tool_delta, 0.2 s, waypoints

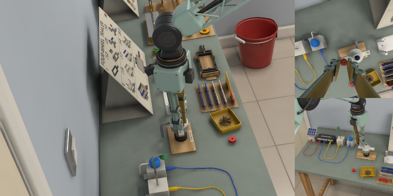R -41 1062 1193, 0 100 0, 34 0 94, 23. Camera 1196, -9 62 78, 99 14 0

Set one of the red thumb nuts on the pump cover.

R501501507500500500477
